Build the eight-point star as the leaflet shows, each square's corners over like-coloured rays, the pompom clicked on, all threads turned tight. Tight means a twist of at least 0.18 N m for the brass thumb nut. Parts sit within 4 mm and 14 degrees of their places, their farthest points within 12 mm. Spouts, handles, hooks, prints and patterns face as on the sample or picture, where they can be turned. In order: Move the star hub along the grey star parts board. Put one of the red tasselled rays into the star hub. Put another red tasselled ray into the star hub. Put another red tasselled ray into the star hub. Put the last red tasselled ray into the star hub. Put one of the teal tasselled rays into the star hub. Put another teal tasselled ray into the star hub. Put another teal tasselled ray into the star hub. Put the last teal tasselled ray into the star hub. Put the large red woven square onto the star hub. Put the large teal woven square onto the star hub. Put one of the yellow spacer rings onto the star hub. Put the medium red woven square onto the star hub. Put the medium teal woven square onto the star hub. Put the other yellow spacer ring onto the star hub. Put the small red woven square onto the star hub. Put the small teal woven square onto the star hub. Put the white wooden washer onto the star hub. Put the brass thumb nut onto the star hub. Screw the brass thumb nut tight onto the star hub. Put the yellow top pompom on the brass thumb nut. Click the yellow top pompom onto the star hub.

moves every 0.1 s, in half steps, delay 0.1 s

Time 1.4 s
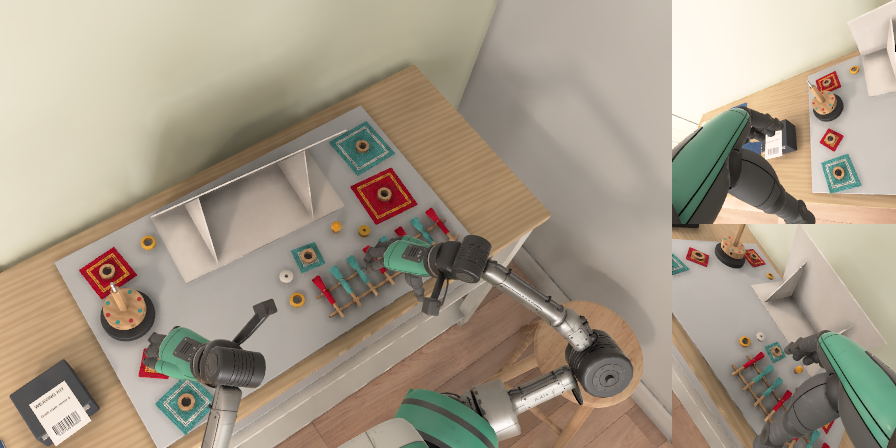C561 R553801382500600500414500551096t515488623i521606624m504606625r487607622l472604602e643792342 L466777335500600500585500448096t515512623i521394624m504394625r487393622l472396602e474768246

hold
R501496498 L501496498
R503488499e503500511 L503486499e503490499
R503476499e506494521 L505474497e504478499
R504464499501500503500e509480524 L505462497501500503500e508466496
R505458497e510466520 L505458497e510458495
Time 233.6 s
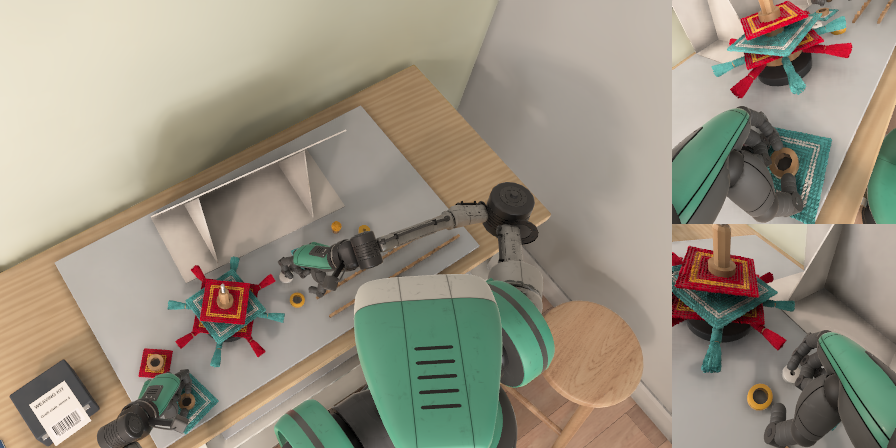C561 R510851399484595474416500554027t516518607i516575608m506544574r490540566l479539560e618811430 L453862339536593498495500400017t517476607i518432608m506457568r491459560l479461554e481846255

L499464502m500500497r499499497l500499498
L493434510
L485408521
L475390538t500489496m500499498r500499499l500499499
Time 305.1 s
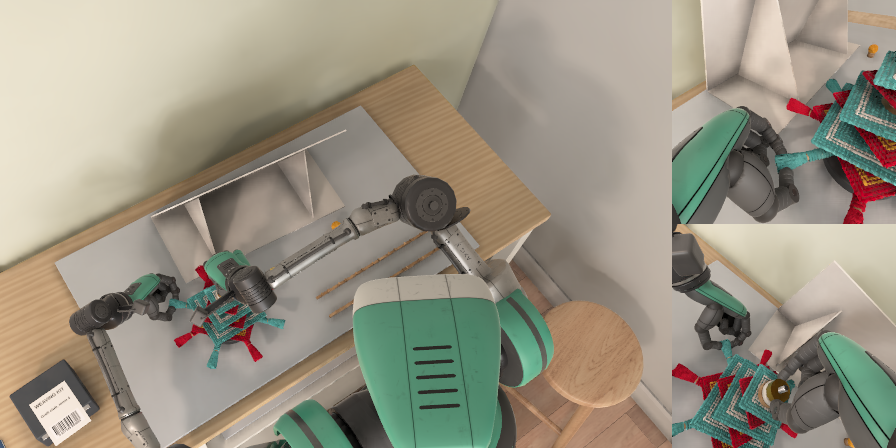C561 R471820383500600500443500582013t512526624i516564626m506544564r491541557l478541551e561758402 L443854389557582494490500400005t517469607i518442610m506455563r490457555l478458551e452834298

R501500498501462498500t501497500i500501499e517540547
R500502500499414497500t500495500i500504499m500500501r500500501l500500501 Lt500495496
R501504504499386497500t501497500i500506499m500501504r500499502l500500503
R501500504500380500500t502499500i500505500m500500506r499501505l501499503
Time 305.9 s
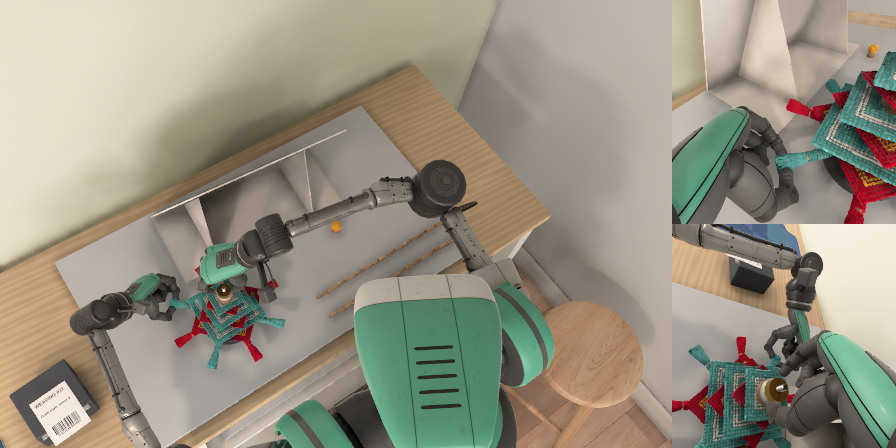C561 R471820383501600501402501480021t515522624i515572626m506544572r490539562l479539557e571778421 L443854389557582494490500400005t516469607i518442610m506455563r490457555l478458551e452834298

R499500497498390499500t500502501i499497500m500500502r500501503l500500502e453556481
R501502498499384497500t500504501i499494500m500500501
R501500498498386499500t500504500i500494500e424516443
R501500496499422502500t500506500i500493500
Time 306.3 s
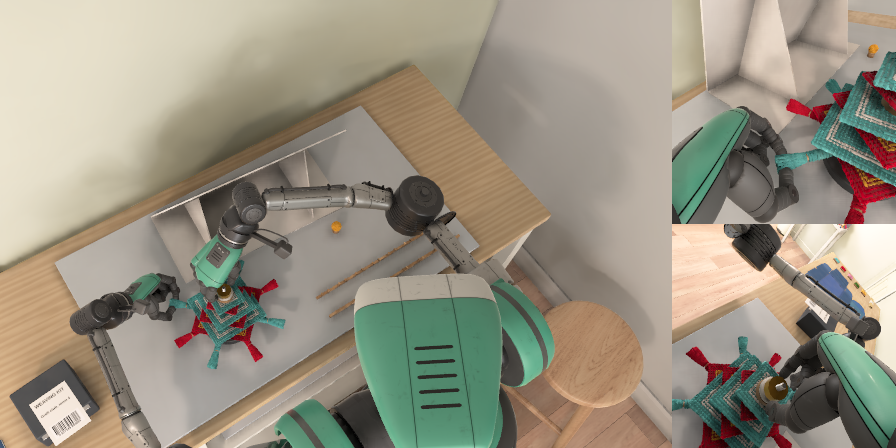C561 R470820383501600500444500417016t515524625i515568626m507543574r490540565l479539559e563789418 L443854389557582494490500400005t516469607i518442610m506455563r490457555l478458551e452834298

Rt500506500i501493500
R503498499502494501500t500502499i500497499
R502500501t501510497i502490497m500500499r500500499l500500499
Rt502518494i503482493m500500497r500500497l500500497
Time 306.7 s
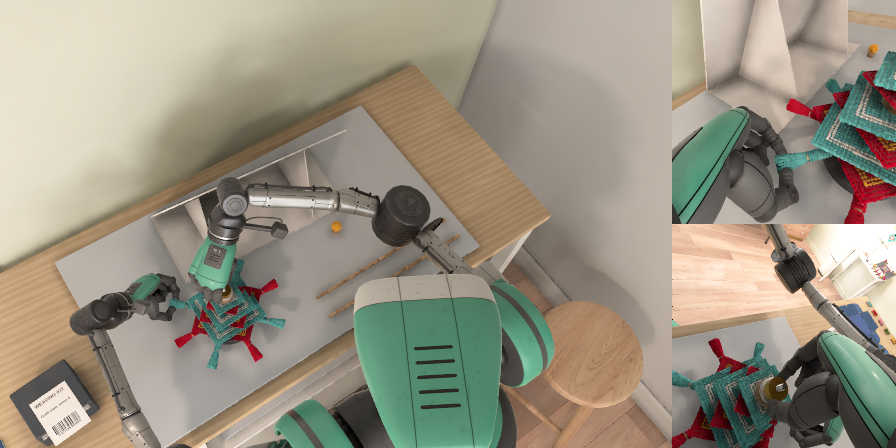C561 R470820383500600500466500406013t515526625i515565626m507543574r490540566l479539559e556790412 L443854389557582494490500400005t516469607i518442610m506455563r490457555l478458551e452834298

R500500500500508500500t502524492i504476491l501500497
R502498501501550498500m500500497r500500497
R501498503501594498500m500500497r500500497l501501498e567478553
R504496501501614503500t504523493m500500497l500500498e579448550
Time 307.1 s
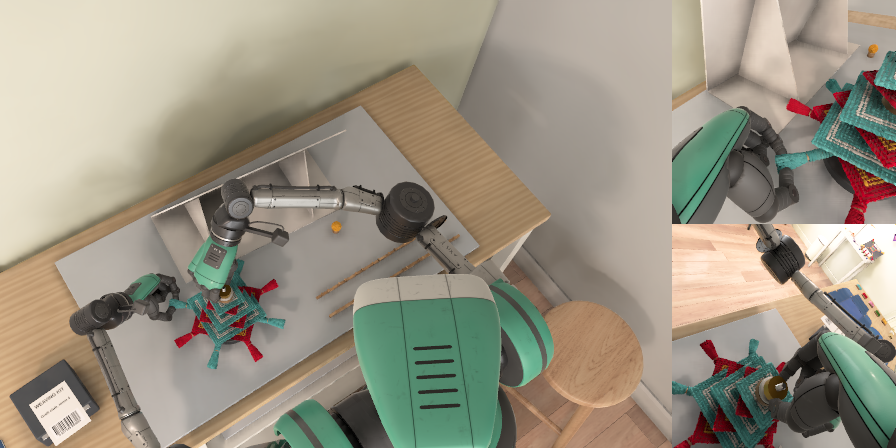C561 R470820383500600500454501411010t513528624i515563625m507543571r490540563l479539557e558790415 L443854389557582494490500400005t517469607i518442610m506455563r490457555l478458551e452834298

R504496499501612504500t507522493m500500497r500500497l500500498e569420528 L502498501
R503494499501608504500t508522493m500500497l500500498 Lt499495496i504518487
R503494497499606502500m500500497r500501497l500501498
R504494495499608502500
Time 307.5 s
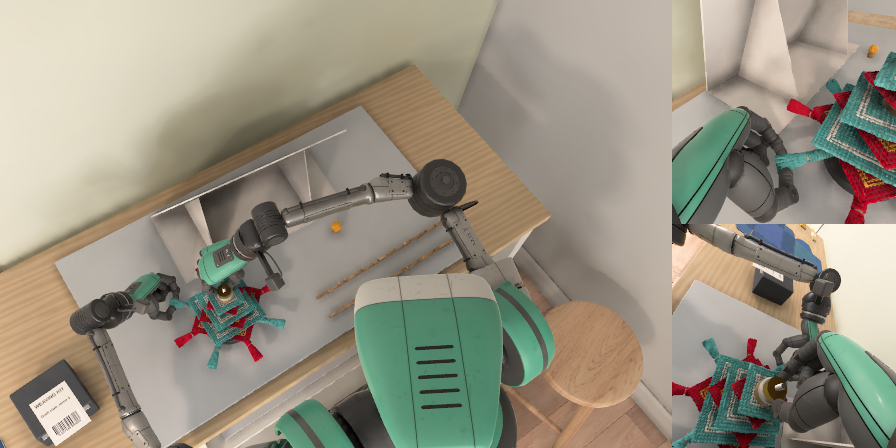C561 R470821384501600500403501477009t510528624i515561625m507544567r491540559l479540554e572777421 L443854390557582494490500400005t516469607i518442610m506455563r490457555l478458551e452834298

R502492494501610503500t511522493i504480492m500500497l500501498e485414447
R500492494501614503500r499501499e464420428
R500492494501620503500e445444420
R499500497500460500500t512523493m500501499r499501499l500501499e517524526 L501498498
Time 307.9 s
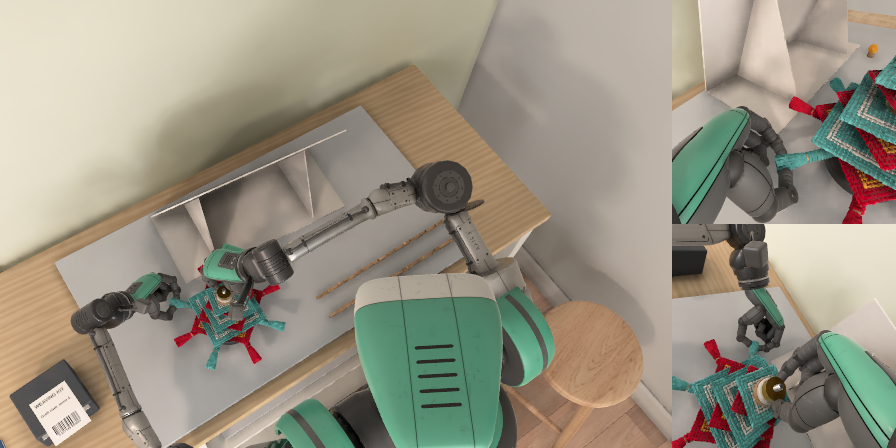C561 R471821383501600499414501551009t510529624i518561625m507544564r490541557l478541552e569761412 L443854390557582494490500400005t516469607i518443610m506455563r490457555l478458551e452834298

R498500499
hold
hold
hold
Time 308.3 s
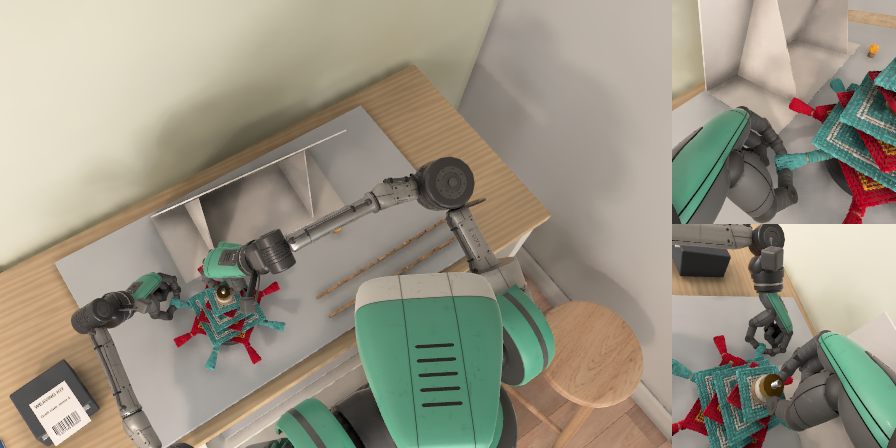C561 R471821384501600499403501525009t517529624i517561625m507545563r490542556l478542551e571764415 L444854390557582494490500400005t515469607i518443610m506455563r490457555l478458551e452834298

R497498491
hold
hold
L500500500
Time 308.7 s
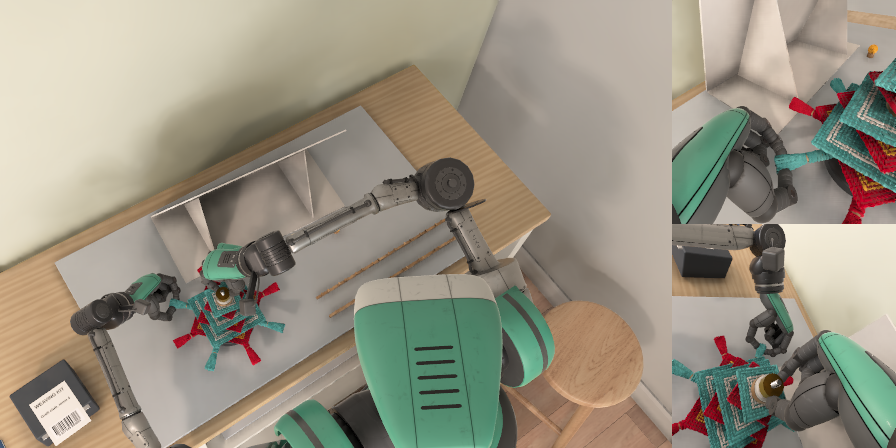C561 R471821383501600499403501525009t517529624i517561625m507545563r490542556l478542551e571764415 L443854389557582494490500400005t515469607i518443610m506455563r490457555l478458551e452834298

R499498496500506500500
R500498494501538503500
R504498493503574503500
R504496489503596503500
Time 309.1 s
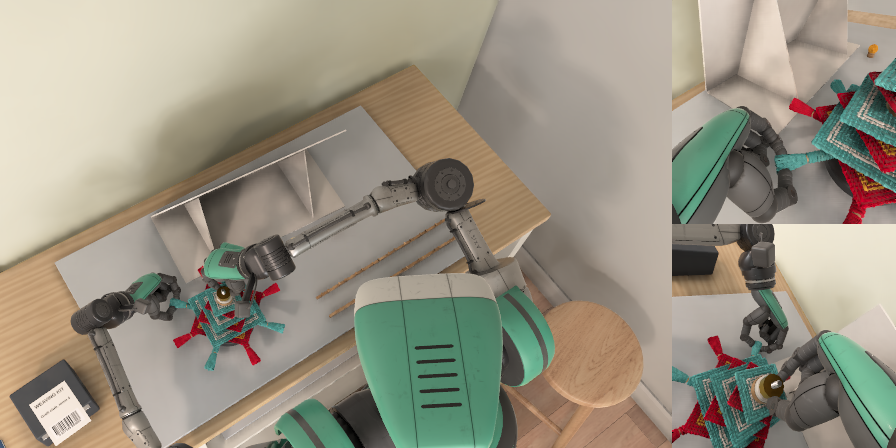C561 R472821384501600499409501541009t515529624i518561625m507545563r490542556l478542551e570763414 L444854390557582494490500400005t515469607i518443610m506455563r490457555l478458551e452834298

R502496488501596503500t506516495i501485495r500501500e441498448
R495494488501564503500t505505499i500495498e451520470
R490496491500528500500t499490502i499509502r500499500e470524489
R491496495500506500500t499489503i500510503r500499500e487512496
